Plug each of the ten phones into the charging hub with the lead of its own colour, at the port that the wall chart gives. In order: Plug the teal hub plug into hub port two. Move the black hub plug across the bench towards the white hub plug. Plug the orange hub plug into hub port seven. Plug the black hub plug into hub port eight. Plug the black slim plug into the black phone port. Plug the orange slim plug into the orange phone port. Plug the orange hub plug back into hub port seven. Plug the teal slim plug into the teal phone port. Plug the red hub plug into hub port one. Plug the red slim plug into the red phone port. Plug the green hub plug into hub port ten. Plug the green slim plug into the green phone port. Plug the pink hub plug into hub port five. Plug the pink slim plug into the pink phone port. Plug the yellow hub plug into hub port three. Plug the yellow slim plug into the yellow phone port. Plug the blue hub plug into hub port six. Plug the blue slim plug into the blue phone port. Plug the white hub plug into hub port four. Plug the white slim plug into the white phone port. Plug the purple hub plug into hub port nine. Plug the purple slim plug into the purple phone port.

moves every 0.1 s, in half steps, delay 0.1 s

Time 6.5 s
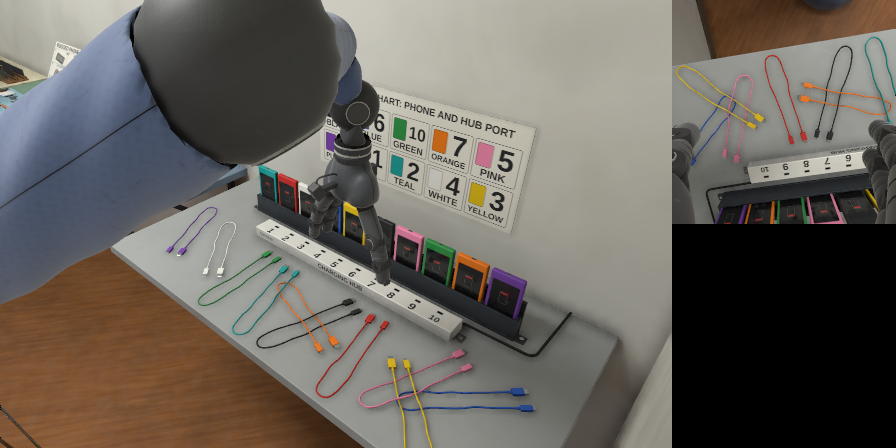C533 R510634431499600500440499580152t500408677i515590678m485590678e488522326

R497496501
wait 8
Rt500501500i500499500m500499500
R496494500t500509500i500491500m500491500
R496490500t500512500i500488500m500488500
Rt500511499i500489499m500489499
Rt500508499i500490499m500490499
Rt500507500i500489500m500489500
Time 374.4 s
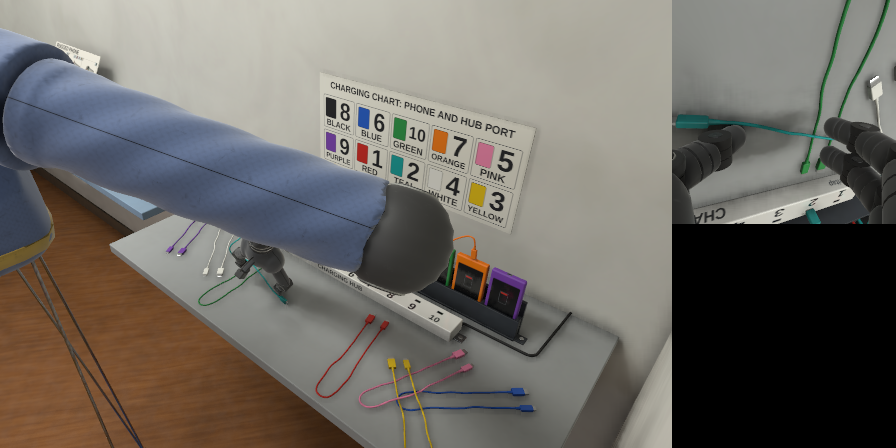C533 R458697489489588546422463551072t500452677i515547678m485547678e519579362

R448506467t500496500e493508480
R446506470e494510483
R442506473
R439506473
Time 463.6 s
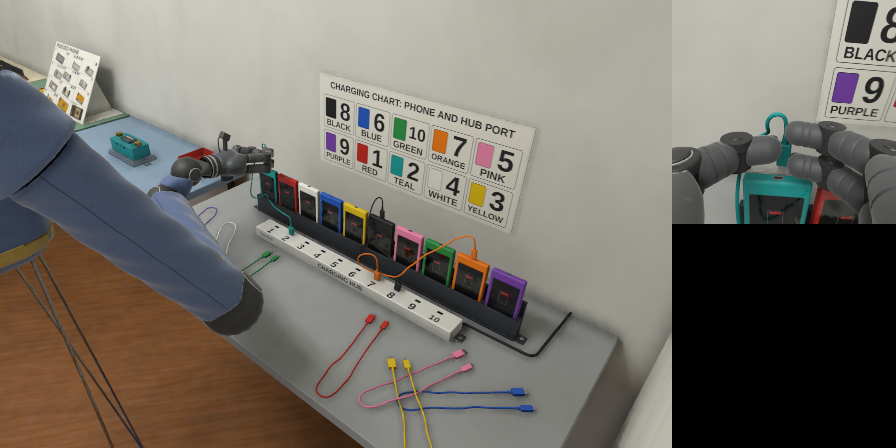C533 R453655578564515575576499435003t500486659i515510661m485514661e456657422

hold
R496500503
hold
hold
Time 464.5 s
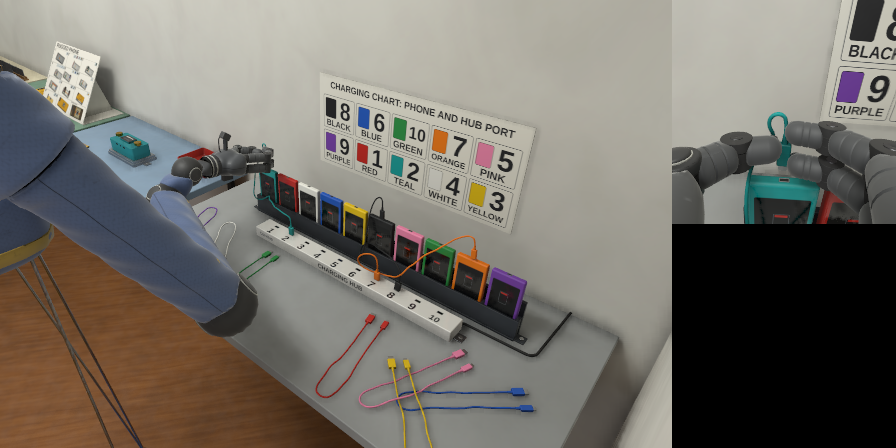C533 R452656579564515575576499435003t500486659i515510661m485514661e453659422

R497508496500492496500
R496508498501494498500
R496508498501496498500
R498508499
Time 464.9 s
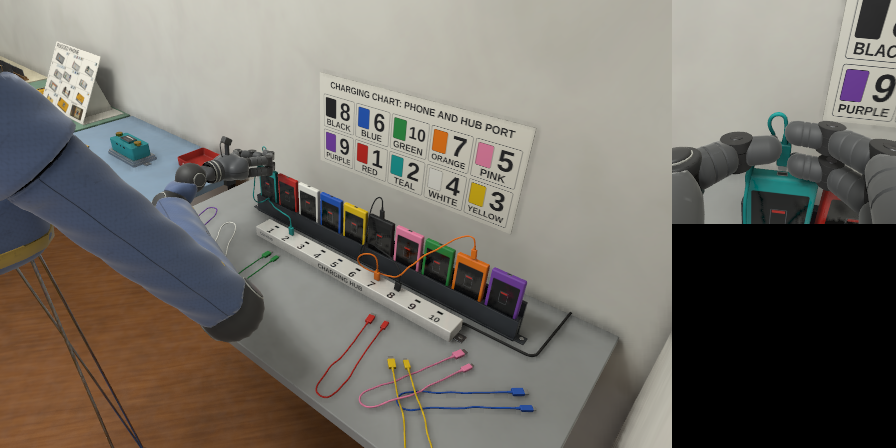C533 R453658578561513578579498439003t500486659i515510661m485514661e456658419

R497506501
hold
R498502504
R500502504
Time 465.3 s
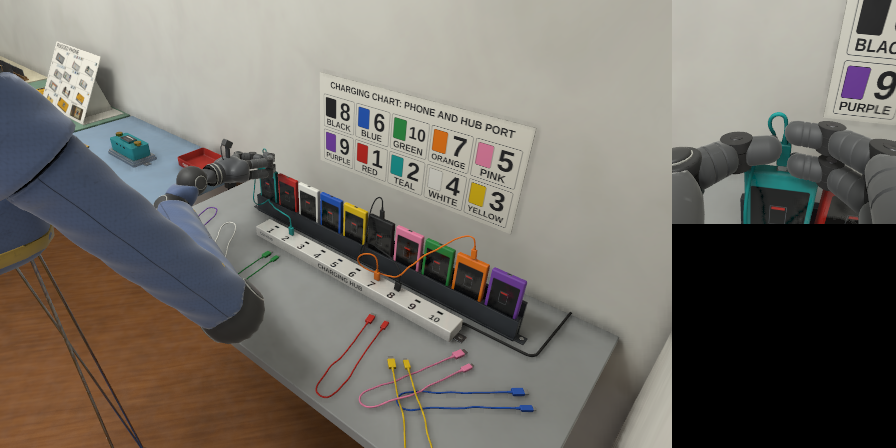C533 R453660578560513579580498439003t500486659i515510661m485514661e456658418

hold
R499500502
R499502502
R499502502
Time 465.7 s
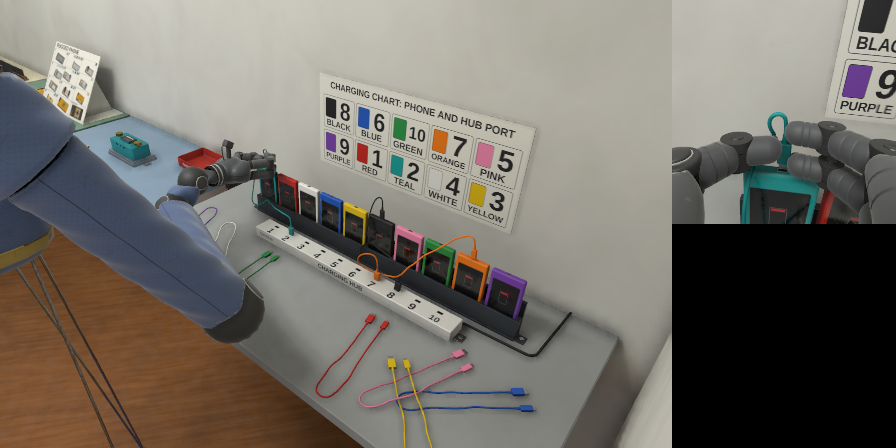C533 R453660579560513579580498439003t500487659i515510661m485514661e456658418

R499502502
R497498501
hold
R497496501
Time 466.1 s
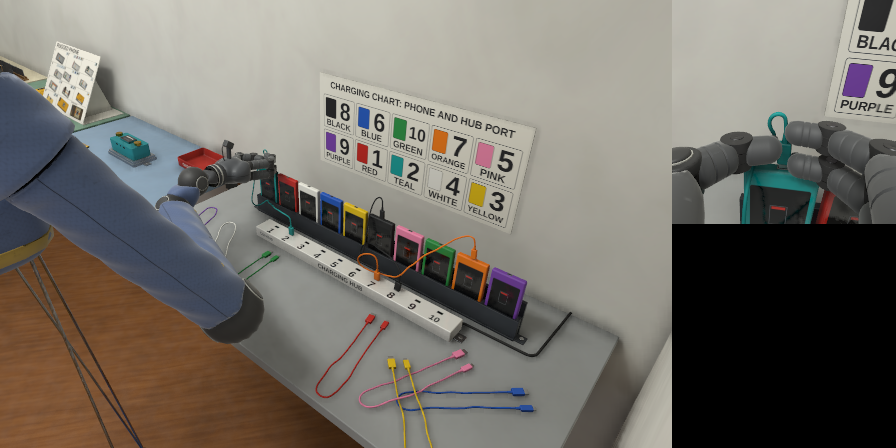C533 R453661579560513579580498440003t500487659i515510661m485514661e456658418

hold
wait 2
R497502501t500516489i500487491m500484491
R497508501t500521485i500483488m500480488
R497516501i500482488m500479488
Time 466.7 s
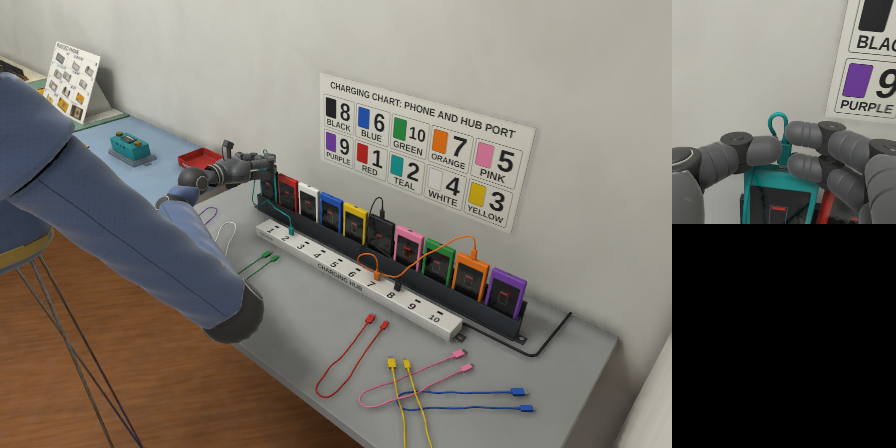C533 R453661579560513579580498439003t500487658i515510661m485514661e456658418

R497522501
R498520499
R501514498503500504500
R499514502498500504500
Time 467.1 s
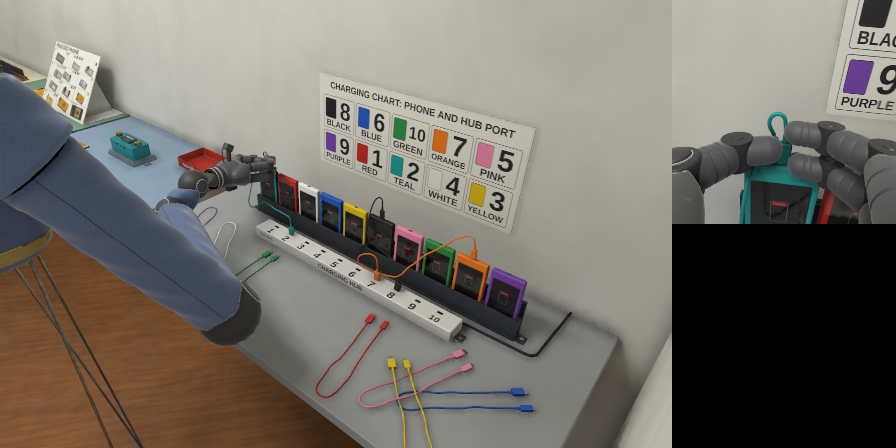C533 R453662579560513579580498439002t500487658i515510661m485514661e455659417

R497516505488500498500
R495516504483498493500
R495514502
R496514500496500498500
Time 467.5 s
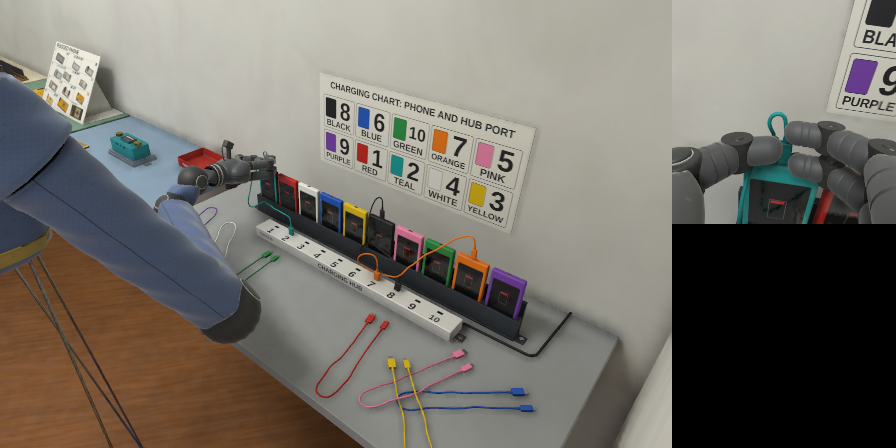C533 R453662580560517578580493440002t500487658i515510661m485514661e455658418

hold
hold
R496506498
R496498498t500514490i500488491m500484491
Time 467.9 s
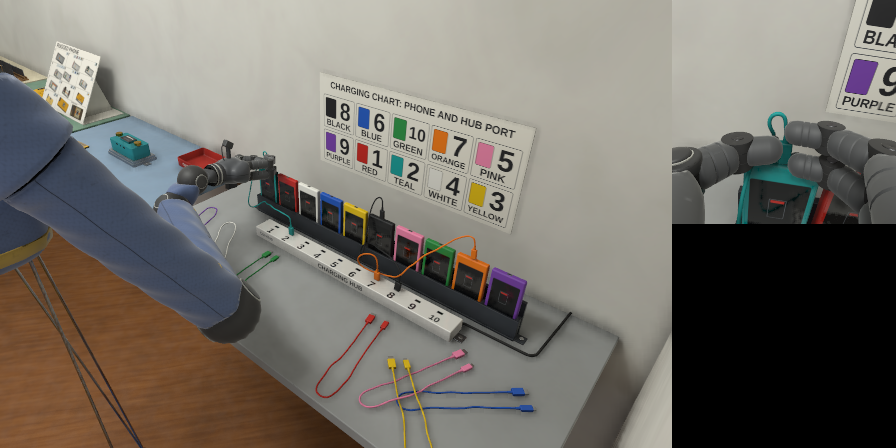C533 R453662580561517578579493440002t500487658i515510661m485515661e455659419

R497496501498500499500t500502497i500500496m500496496
Rt500493501i500509499m500504499
Rt500491501i500511499m500505499
Rt500491501i500510501m500506500
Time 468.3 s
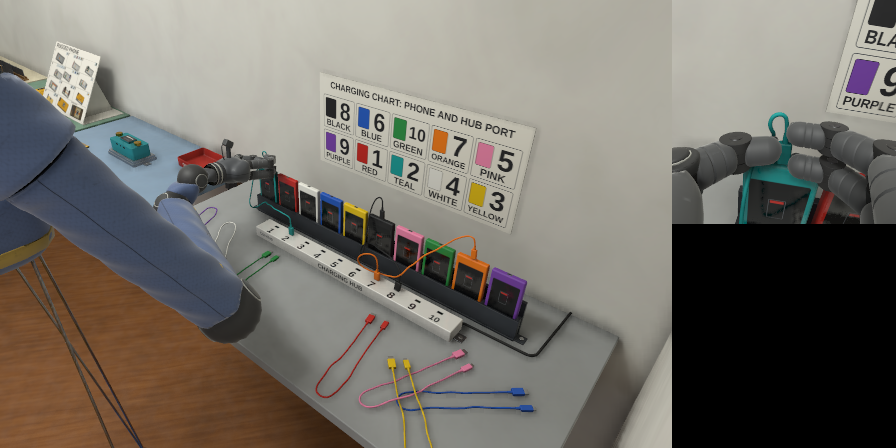C533 R453662580560518578580492440007t500484658i515513659m485515660e455659419

Rt500496500i500504501
Rm500501500
Rt500501500
hold
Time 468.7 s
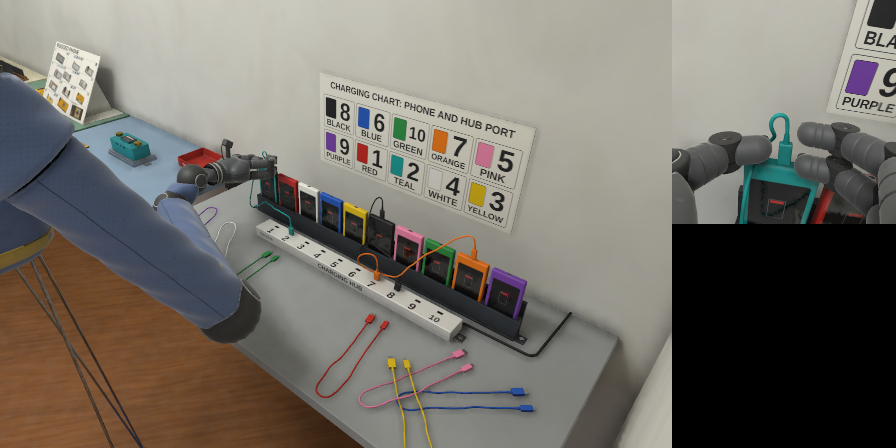C533 R453662580560518578580492440019t500478658i515520660m485520660e455659418

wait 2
R490494485
R485488464e508502477
R492484432e521500450
R509482405499500497500e535496421
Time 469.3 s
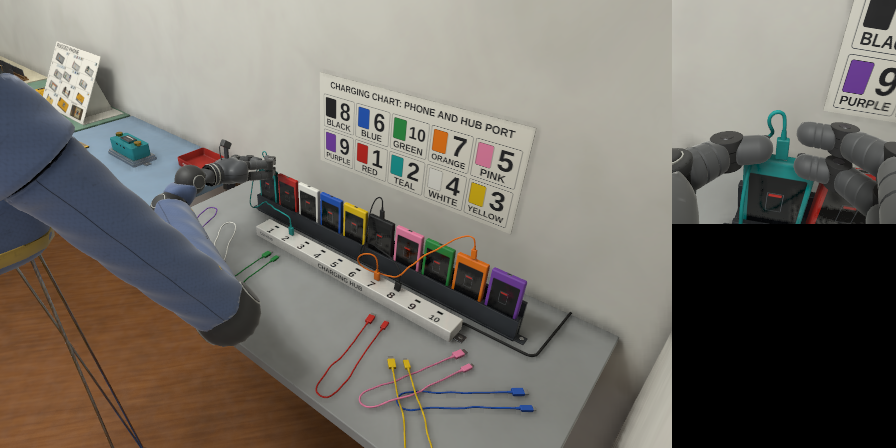C533 R452661576560518578580492440018t500479659i515520660m485520660e455659416

R534488384492496493500e555484393
R553492379483494489500e571468375
R567494386470488479500e579454370
R568498398462484470500e587436376
